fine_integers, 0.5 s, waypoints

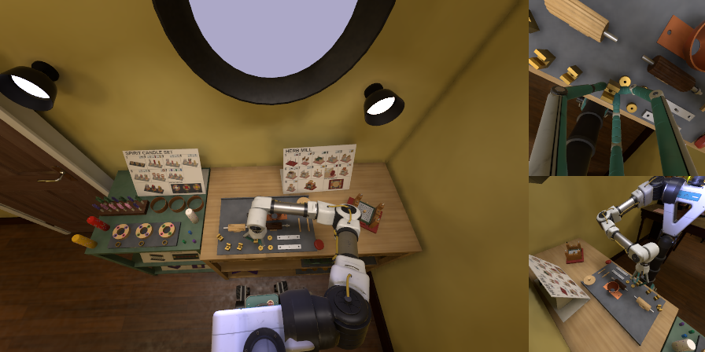R 370 -3 59, 0 0 -100, -5 -100 0, 13, tips 0 -29 199, 6 1 199, -4 1 199. Base. Camera 46 -9 1184, 54 -4 -84, -8 -100 0
37005,-333,5852,-31400,855,-43,1343,0,-2860,19886,588,126,19851,-450,146,19864,0,0,0

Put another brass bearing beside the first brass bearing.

39685,-21207,9703,-31221,3446,72,0,0,-1582,19564,-161,-778,19396,359,-783,19398,6,4,2
